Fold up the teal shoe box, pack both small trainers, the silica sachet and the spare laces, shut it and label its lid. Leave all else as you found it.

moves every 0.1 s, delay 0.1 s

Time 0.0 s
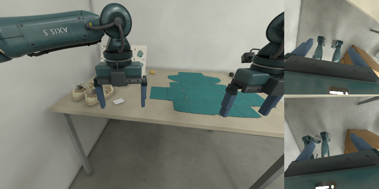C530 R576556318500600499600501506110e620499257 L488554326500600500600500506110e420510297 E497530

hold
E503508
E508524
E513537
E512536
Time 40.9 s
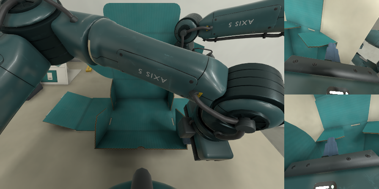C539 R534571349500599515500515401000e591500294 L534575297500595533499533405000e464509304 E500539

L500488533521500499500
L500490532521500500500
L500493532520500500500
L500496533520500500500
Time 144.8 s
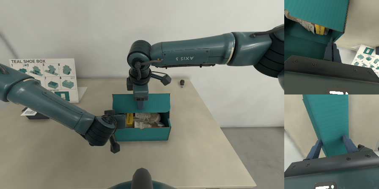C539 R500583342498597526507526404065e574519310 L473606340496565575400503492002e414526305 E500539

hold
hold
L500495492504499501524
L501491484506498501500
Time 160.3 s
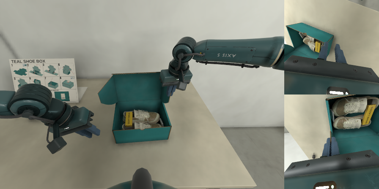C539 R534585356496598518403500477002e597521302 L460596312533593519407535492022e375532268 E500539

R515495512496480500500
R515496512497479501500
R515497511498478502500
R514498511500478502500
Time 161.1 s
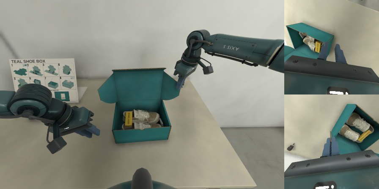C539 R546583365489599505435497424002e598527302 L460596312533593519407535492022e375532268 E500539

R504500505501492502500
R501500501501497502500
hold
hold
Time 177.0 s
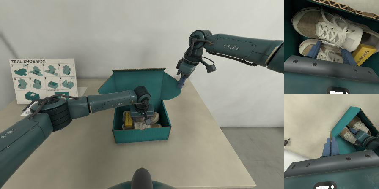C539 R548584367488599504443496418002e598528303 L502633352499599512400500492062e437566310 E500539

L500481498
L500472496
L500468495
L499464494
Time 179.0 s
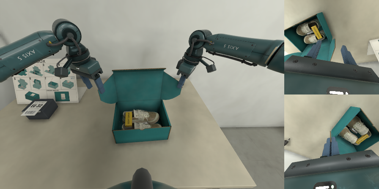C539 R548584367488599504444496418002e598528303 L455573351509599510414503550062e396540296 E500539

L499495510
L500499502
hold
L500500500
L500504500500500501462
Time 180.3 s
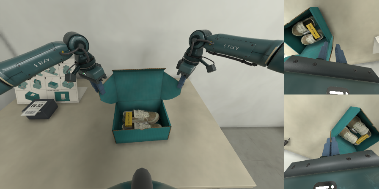C539 R548584367488599504444496418002e598528303 L456583356510599510416503555024e399544298 E500539

hold
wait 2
L500500500500500500476
hold
hold
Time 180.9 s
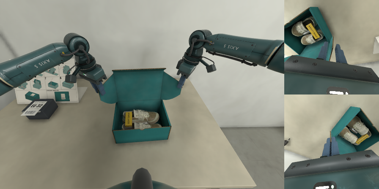C539 R548584367488599504443496418002e598528303 L456584356510599510416503555021e399545298 E500539

hold
hold
hold
R499499499499502501500 L501500499500499500500
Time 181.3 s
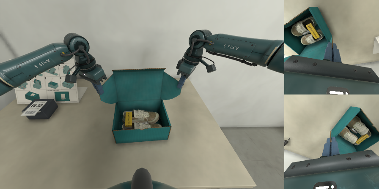C539 R548584367488599504443496418002e598528303 L456584356510599510416502554002e399545298 E500539

R496499496500509501500 L506500497499492500500
R493499492501518500500 L512500494499485500500
R488499489501525500500 L516500493500479500500
R485499488501528500500 L519500493499476500500
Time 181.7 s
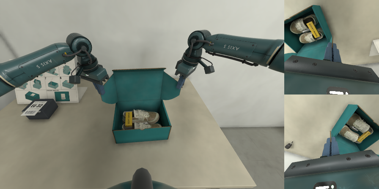C539 R546583365489599506433497426002e599527302 L458584355508599511410502544002e400544299 E500539

R482499488501529500500 L519500494499474500500e513495509
R480499489501529500500 L519500495500475500500
R480500491501529500500 L518502495502477500500
R481501492502527500500 L516505493505481500500
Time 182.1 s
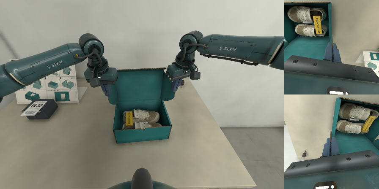C539 R538583360494599511408499460002e597523302 L466584353501599514400500508002e405543302 E500539

R484504490506523501500 L511510489511486499500
R488509486510518502500 L507516486517491500500
R494515483515512502500 L504520484519495501500
R499519482519507502500e514497491 L502523484520497501500
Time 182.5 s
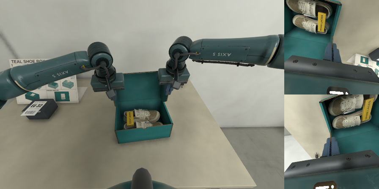C539 R531586356499597524400501492002e595521303 L472587348497596529401501487002e405544302 E500539

R502522482521503502500 L500524485520499501500
R503524483521501502500 L499525486519500501500
R503526486522500502500 L499525489518500502500
R503527489522500501500 L499525490518500502500
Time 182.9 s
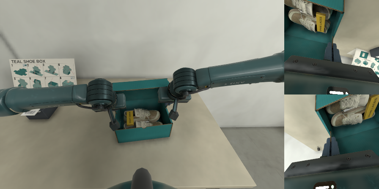C539 R531595348497585553400499496002e601522299 L473596342494581558401502487002e401551299 E500539

R503524493520500501500 L498522492516501501500
R502519495517500501500 L498518494512501500500
R502511498510500500500e496515504 L499510497506500499500
L500503498
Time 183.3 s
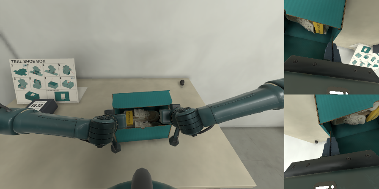C539 R532605343493566575400497493002e603534301 L472605338492564577401501489002e402559298 E500539

R501500502
hold
R501500501502502500540
R503494494503501500540
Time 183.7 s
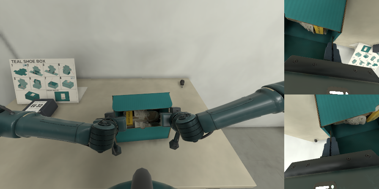C539 R532606343493564576400498493002e602534301 L472606338492562578401501489002e402560298 E500539

R506487486503500500540
R518484487497500500540
R529484492489499498540
R534481493482496495533e535475462 L500501500
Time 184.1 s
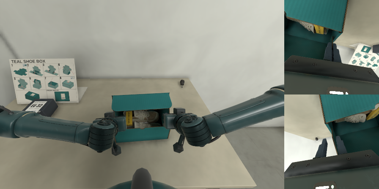C539 R536602339493564577400498493033e607532298 L472606338492563577401502489002e402560298 E500539

R532473489479492491500e531472460
R518459479484484485500e518467467
R497448468489474482500e504461476
R489444463492470480500e497460480
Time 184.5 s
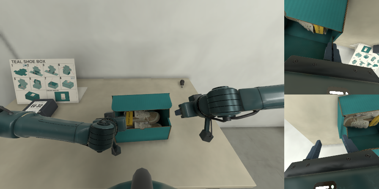C539 R547590333494582557403508479066e619521282 L472606338493563577401502489002e402560298 E500539

R485446466493469480500e491463485
R471463487493468481500e474467507
R455482510492467482500e455472530
R444494525492466483500
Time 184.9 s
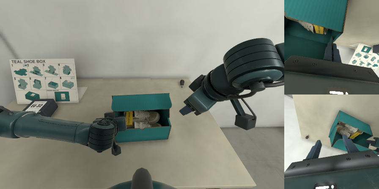C539 R540569322496589546428529437066e614505278 L472606338493563577401502489002e402560298 E500539

R440499530493466485500
R439501531493466487500
R441501531493467489500
R451505526494472491500
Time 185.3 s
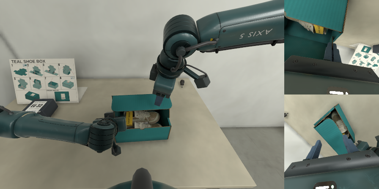C539 R516567334497594533475531408066e589501296 L472606338493563577401502489002e402560298 E500539

R465511520496479493500
R481520512498488496500e477511511
R493528506
R499528502
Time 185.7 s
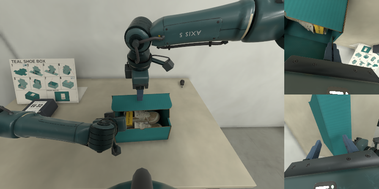C539 R500572342498597525509525404066e572506305 L472606338493563577401502489002e402560298 E500539

R500523500
R500514499
hold
hold
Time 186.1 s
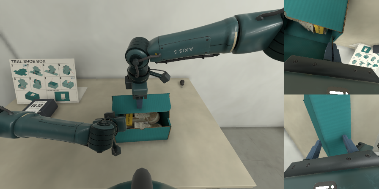C539 R499582342498597525509525404066e571510307 L472606338493563578401502489002e402560298 E500539

hold
L500495493501499499524e500498501
L500490485502499499500e503494503
L502486480504500499500e505489506
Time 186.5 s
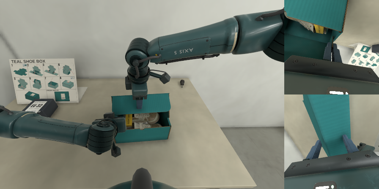C539 R499582342498597525509525404066e571510307 L472605336492562578401502488009e402560298 E500539

L502488482504500500500e508488508
L501494489e506494505
Le502497502
L500500500
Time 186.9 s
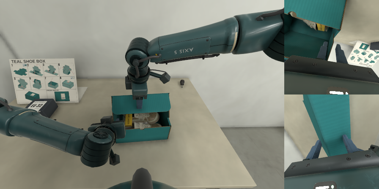C539 R499582342498597525509525404066e571510307 L473601330492559581401503488026e404556300 E500539

hold
L498500500499500500474
L489498500493500500500e486487493
L477496500487500499500e471479482
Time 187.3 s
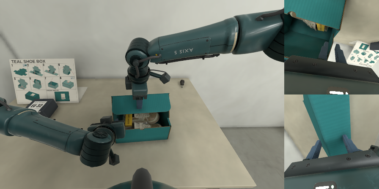C539 R499582342498597525509525404066e571510307 L472601330492560579401503489017e404556300 E500539

L467492504481501497500e458473468
L464488511476502494500
L477481531478504488500
L492479551482506482500
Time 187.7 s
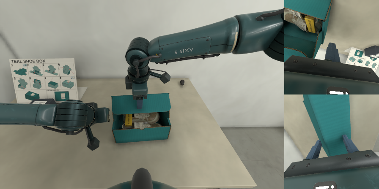C539 R499582342498597525509525404066e571510307 L458596334498581558401506489000e388545288 E500539

L500489559484507480500
L502505557486507480500
L502525553487506480500
L502540548487506480500
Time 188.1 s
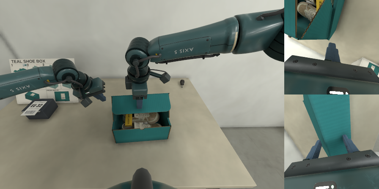C539 R499582342498597525509525404066e571510307 L458594359528588538406533493000e386543286 E500539

L505544541488506483500
L508541536490505485500
L516535526493504489500
L527530515495502494500
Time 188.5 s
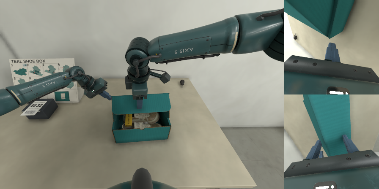C539 R499582342498597525509525404066e571510307 L459610376552583521417555493000e398555296 E500539

L535525506497501497500
L538520502
L530515498
L517508493
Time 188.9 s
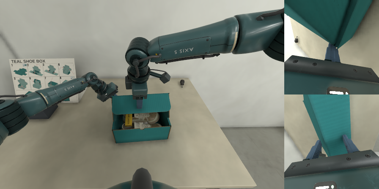C539 R499582342498597525509525404066e571510307 L473620379556581518419558492000e410561302 E500539

L506504492
L502502494
hold
hold
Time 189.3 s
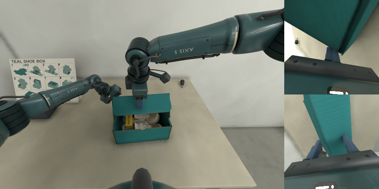C539 R499582342498597525509525404066e571510307 L476621378556581518419558492000e411562302 E500539

R500511500 L500502497
R499522499500499500500 L499502495
R499529499 L499502495
R499529500 L499502495
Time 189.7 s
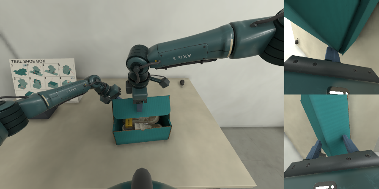C539 R499588342498597525510525404066e570512308 L475620377556581518419558492000e410562302 E500539

R499527501
R500524502 L499503497
R500521502
R500520501e496507503
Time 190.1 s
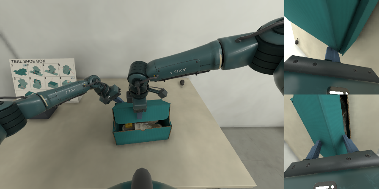C539 R499599342497597525510525404067e569518310 L475620376556581518419558492000e409562302 E500539

R501518498e496504502
R501517496
R501516495
R501514494
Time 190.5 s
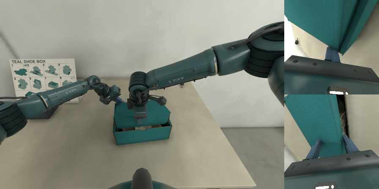C539 R499606340498597526510526404067e568520311 L475621376556581518419558492000e409562302 E500539

R501510496
R500505498
hold
hold
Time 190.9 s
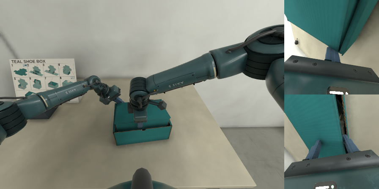C539 R499608339498596526510526404067e567522311 L475621376556581518419558492000e409562301 E500539

R501504498499499500540
R501507497499498500540
R501511498499498500540
R501514501
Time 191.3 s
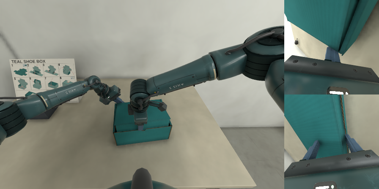C539 R500610338497597526512526404084e567522311 L475621376556581518419558492000e409562302 E500539

R501515500
R501521499
R501522500
hold
